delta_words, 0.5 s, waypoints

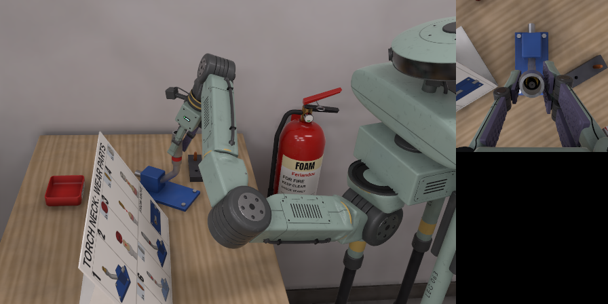R -89 696 1114, -37 92 16, 41 0 91, 28. Base. Camera 863, 3 54 84, 100 -6 0

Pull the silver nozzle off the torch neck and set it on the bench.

R right 6 up 71 away 2 cw 1 close 9 B500500500
